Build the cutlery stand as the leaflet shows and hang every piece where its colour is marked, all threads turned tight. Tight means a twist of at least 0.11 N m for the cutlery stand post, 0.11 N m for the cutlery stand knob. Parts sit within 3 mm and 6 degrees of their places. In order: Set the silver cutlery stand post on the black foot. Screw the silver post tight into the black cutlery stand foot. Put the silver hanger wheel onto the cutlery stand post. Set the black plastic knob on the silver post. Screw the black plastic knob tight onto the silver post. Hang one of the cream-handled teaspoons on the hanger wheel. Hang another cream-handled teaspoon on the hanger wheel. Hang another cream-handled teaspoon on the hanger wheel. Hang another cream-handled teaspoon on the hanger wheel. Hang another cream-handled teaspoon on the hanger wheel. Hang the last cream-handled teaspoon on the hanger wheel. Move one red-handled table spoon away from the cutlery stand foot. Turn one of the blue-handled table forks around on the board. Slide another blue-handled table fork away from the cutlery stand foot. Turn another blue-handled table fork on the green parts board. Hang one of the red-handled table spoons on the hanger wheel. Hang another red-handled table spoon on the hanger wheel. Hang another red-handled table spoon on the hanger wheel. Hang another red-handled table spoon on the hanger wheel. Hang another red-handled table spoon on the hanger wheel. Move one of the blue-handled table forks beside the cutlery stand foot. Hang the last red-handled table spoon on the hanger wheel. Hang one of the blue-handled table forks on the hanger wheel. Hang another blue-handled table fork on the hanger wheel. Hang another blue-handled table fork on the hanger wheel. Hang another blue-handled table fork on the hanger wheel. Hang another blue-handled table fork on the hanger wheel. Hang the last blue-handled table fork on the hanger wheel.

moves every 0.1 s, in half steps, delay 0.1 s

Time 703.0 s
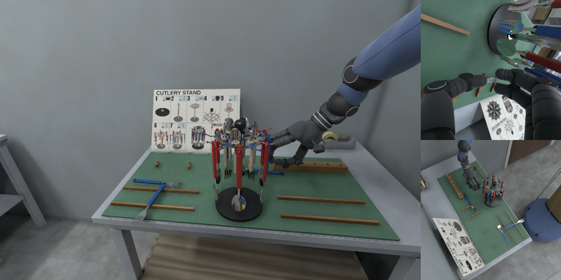C527 R545596405437577511423440478013t500481659i515517660m485517660e605454309

R491516532530440460500e468494564
R491514534527438463500e464500569
R491516534523438463500e460500570
R489520533520434463500e455506573
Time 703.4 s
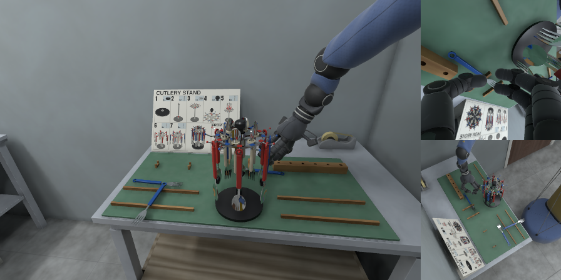C527 R544600413457590507431472434013t500481659i515517660m485517660e599453321

R491518534515436464500e448500578
R491522532511440467500e448510571
R490528527507448472500e451522561
R492538516503462480500e455524551
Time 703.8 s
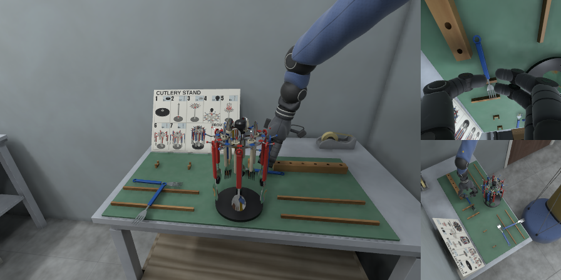C527 R544606420478598503466496406013t500481659i515517660m485517660e590453335

R494538509503478488500
R497532502502490493500
R498522497
R498508497
